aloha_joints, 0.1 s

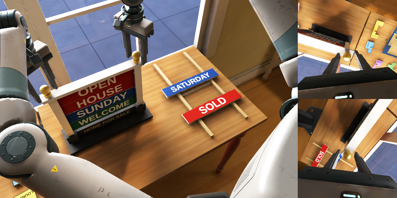R joints 123 25 -120 89 120 -78 140, 643 -146 338, 0 0 -100, 100 6 0, 59. L joints 101 18 -87 53 -86 101 -139, 771 168 338, 0 0 -100, -8 100 0, 60. Torso joints 716. Base. Camera 179 340 951, 39 -47 -79, -78 -63 -2
[1.758, 0.307, -1.510, 0.929, -1.496, 1.768, -2.425, 0.47, 2.145, 0.437, -2.090, 1.561, 2.100, -1.354, 2.437, 0.46, 0.716, 0.000, 0.000, 0.000]

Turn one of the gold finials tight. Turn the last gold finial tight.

[1.758, 0.307, -1.510, 0.930, -1.496, 1.768, -2.430, 0.47, 2.145, 0.437, -2.091, 1.561, 2.101, -1.354, 2.442, 0.47, 0.716, 0.000, 0.000, 0.000]
